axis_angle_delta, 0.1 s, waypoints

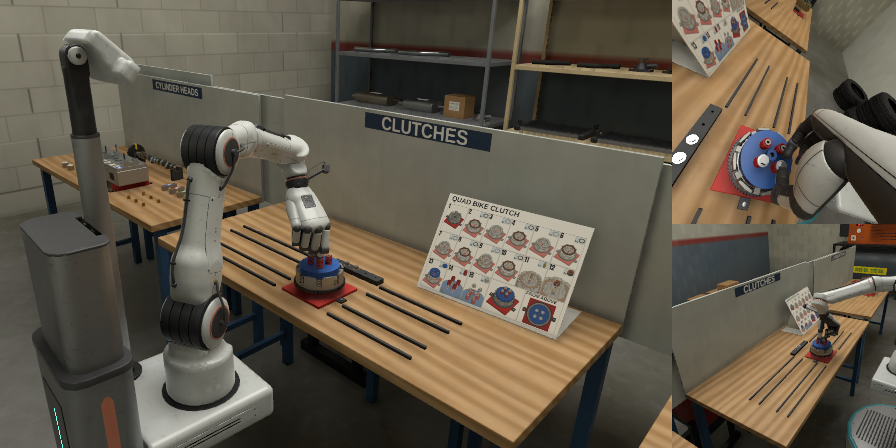R 505 159 123, 2 19 -98, -18 -96 -19, 8, tips 24 46 154, 25 88 157, 9 62 100, -14 57 88, -31 56 80. Base. Camera -379 -932 755, 62 69 -36, 75 -66 2

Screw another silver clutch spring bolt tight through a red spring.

position: 0.0 -0.2 0.0; rotation: -0.03 -0.02 1.00 41.7; gripper: 0.8; thumb: 0.0 0.0 0.0; index: 0.0 -0.1 0.0; middle: -0.1 0.0 0.5; ring: 0.0 -0.1 0.4; little: 0.0 0.1 0.3
base: 0.0 0.0 0.0
